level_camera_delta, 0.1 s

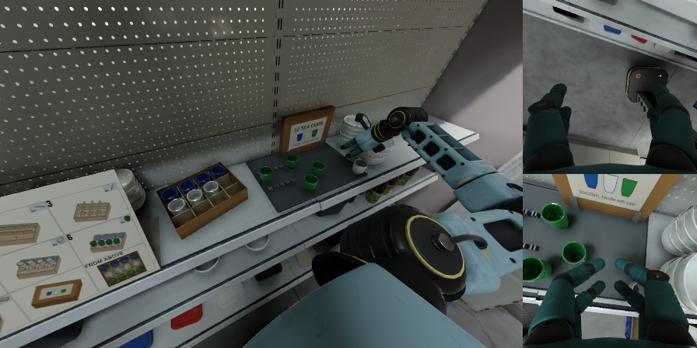R 339 396 559, -23 82 53, 82 -13 56, 12, tips 18 -14 131, 19 14 131, -19 14 131, -19 -15 131. L -522 419 -161, 0 100 0, 74 0 67, 112, tips 19 66 131, 19 -66 131, -19 -66 131, -19 66 131. Base. Head -42 43. Camera 543, 0 69 73, 100 0 0

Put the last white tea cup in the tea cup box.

R555518511503491496500i500500500m500500500r500500500 L500500500500500500500 B500500500
